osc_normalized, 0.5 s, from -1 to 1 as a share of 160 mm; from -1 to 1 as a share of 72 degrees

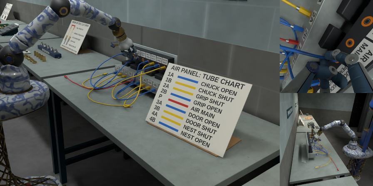R 731 -74 192, 52 0 -85, 85 -1 52, 15, tips 0 28 101, 8 -1 142, -10 0 144. Base. Camera -237 -1452 609, 56 75 -36, 81 -59 2

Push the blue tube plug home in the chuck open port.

[-0.001, 0.002, 0.000, 0.000, 0.000, 0.000, 0.57, 0.000, 0.000, 0.000, 0.188, 0.057, 0.054, -0.187, 0.059, 0.058, 0.000, 0.000, 0.000]
